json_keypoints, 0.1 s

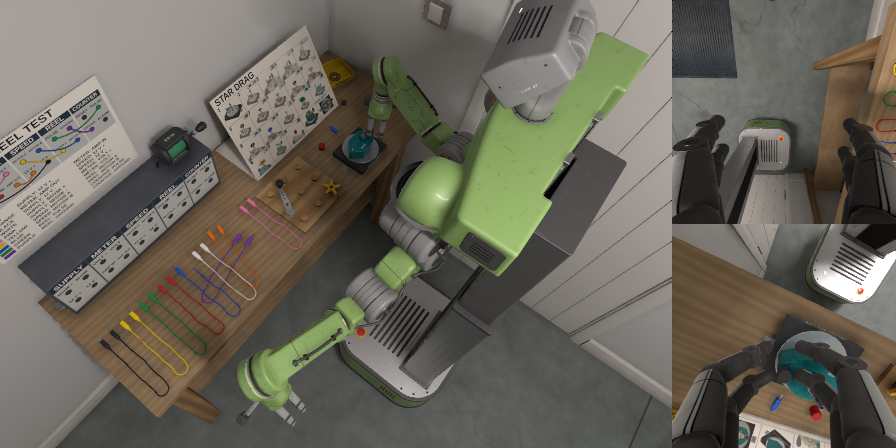R 448 -266 82, 0 0 -100, -43 90 0, 25, tips 18 -20 147, 18 20 146, -18 19 146, -18 -20 146. L 150 567 152, 1 -1 -100, 100 0 1, 126, tips 18 74 147, 18 -74 147, -18 -74 147, -18 74 147. Base. Camera -26 639 1309, 26 -39 -88, -79 -62 4
{"right": {"points": [447.7, -266.8, 201.9, 457.4, -286.4, 81.8, 438.4, -246.1, 82.0], "thumb": [18.4, -20.5, 146.8], "index": [18.4, 20.1, 146.2], "middle": [-18.4, 19.2, 146.4], "ring": [-18.4, -20.3, 146.3]}, "left": {"points": [149.3, 567.2, 272.0, 223.3, 566.7, 152.5, 77.3, 566.4, 151.4], "thumb": [18.4, 74.0, 146.6], "index": [18.4, -74.1, 146.5], "middle": [-18.4, -74.1, 146.5], "ring": [-18.4, 74.1, 146.5]}, "base": [0.0, 0.0, 0.000]}

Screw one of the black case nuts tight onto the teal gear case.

{"right": {"points": [447.7, -266.3, 201.5, 458.1, -285.9, 81.4, 437.5, -245.8, 81.6], "thumb": [18.4, -21.3, 146.5], "index": [18.4, 20.1, 146.3], "middle": [-18.4, 19.9, 146.3], "ring": [-18.4, -20.0, 146.3]}, "left": {"points": [149.6, 567.4, 271.9, 223.6, 566.8, 152.5, 77.5, 566.6, 151.3]}}
